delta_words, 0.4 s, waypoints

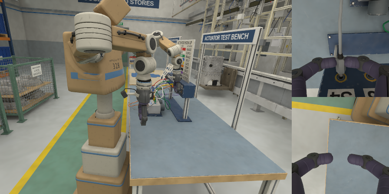R -1 310 597, -1 100 0, -18 0 98, 22, tips 0 -20 130, 0 19 131. L 247 337 1144, 10 100 1, -10 0 99, 9, tips 0 13 129, 0 -13 130. Base. Camera 550, 2 32 95, 100 -5 0

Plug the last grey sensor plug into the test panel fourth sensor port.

R right 0 close 1t500500500i500500500 L right 10 tipaway 0 close 9t500487491i500521488
